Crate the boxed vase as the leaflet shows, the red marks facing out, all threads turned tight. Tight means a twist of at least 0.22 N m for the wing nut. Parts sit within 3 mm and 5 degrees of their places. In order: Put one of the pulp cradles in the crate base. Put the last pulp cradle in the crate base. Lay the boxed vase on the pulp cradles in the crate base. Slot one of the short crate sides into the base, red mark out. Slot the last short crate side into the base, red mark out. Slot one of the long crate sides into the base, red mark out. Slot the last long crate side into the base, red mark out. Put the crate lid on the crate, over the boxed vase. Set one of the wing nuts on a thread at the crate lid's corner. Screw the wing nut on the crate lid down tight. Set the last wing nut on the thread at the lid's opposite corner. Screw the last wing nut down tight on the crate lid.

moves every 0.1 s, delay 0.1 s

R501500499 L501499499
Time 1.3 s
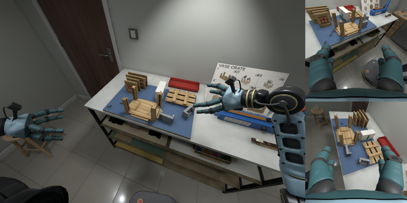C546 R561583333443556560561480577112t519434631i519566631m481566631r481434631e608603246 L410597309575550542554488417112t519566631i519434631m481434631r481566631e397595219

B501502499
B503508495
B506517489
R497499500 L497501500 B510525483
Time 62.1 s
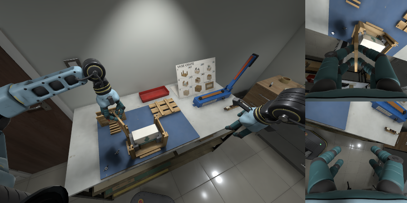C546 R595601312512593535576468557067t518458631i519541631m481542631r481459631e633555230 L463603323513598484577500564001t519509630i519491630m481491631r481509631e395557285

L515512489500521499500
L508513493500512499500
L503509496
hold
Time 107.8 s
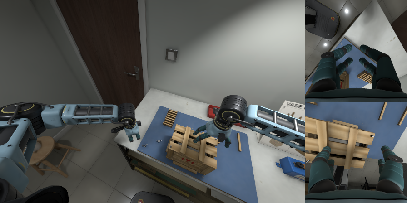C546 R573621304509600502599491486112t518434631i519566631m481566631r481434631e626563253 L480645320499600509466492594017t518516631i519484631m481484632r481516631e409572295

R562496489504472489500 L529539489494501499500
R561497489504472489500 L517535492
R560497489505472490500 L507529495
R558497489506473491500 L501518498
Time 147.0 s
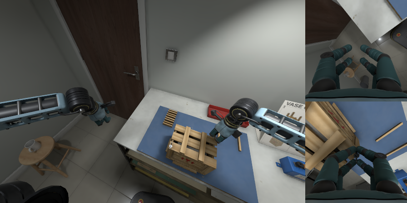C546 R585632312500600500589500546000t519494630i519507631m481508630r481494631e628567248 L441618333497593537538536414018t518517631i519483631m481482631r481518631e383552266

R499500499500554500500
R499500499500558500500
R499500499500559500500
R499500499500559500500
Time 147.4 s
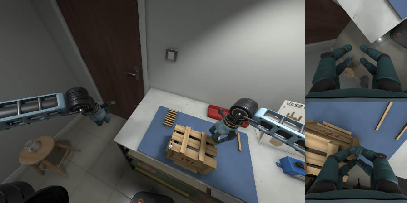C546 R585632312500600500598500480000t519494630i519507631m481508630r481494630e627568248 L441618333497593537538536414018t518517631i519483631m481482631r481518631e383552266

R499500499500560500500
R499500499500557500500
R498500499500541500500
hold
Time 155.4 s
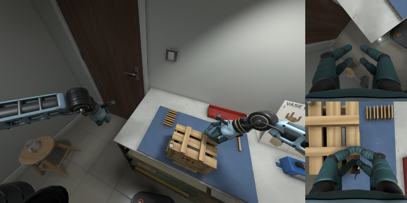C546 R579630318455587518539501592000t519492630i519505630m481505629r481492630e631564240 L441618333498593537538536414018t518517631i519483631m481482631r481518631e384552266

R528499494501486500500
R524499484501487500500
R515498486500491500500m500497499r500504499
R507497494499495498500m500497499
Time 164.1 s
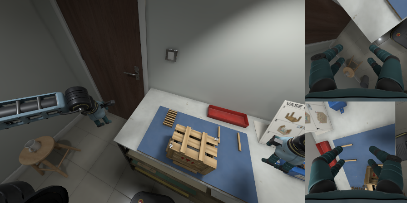C546 R630619287527595518441531425059t519462631i519538631m481538631r481462631e629546205 L441617333498593537538536414060t518538631i519462631m481462631r481538631e383552266

R519498487
R509499494502502499500
hold
hold
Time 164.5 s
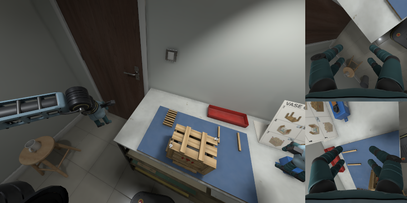C546 R638618282529593523439537430059t519462631i519538631m481538631r481462631e626542197 L441617334498593537538536414060t518538631i519462631m481462631r481538631e383552266

hold
hold
hold
hold
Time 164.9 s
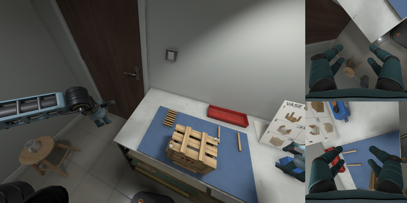C546 R638618282530593523438537430059t519462631i519538631m481538631r481462631e626542197 L441617333498593537538536414060t518538631i519462631m481462631r481538631e383552266

L499500499
hold
hold
hold
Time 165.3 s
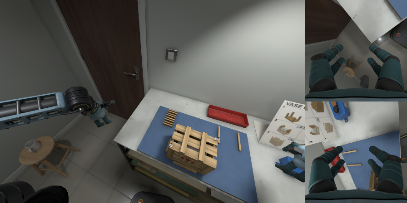C546 R638618282530593523438537430059t519462631i519538631m481538631r481462631e626542197 L441617334498593537538536414060t518538631i519462631m481462631r481538631e383552266

L499499499
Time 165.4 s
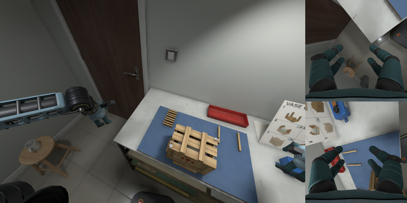C546 R638618282530593523438537430059t519462631i519538631m481538631r481462631e626542197 L441617333498593537538536414060t518538631i519462631m481462631r481538631e383552266

done
